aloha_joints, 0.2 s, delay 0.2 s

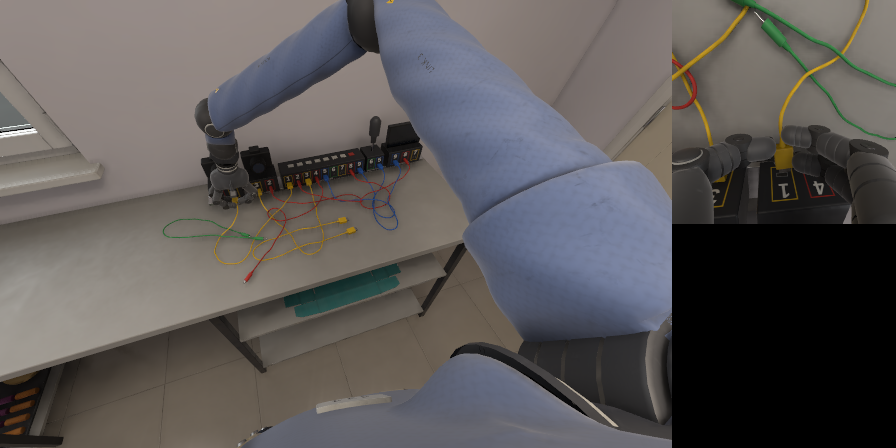R joints 104 7 -126 86 -47 7 82, 873 98 59, 19 13 -97, 1 99 14, 10, tips 0 -20 159, 15 6 160, -15 20 161. Torso joints 757. Base. Head -19 49. Camera 132 -29 710, 62 -21 -76, -32 -95 0
[1.823, 0.124, -2.200, 1.496, -0.824, 0.121, 1.435, 0.07, 0.000, -0.020, 0.159, 0.015, 0.006, 0.160, -0.015, 0.020, 0.161, 0.757, 0.000, 0.000, 0.000, -0.325, 0.851]

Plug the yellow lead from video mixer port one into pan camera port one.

[1.794, 0.110, -2.206, 1.424, -0.811, 0.143, 1.385, 0.00, 0.000, -0.013, 0.155, 0.015, 0.000, 0.157, -0.015, 0.013, 0.158, 0.757, 0.000, 0.000, -0.001, -0.325, 0.851]
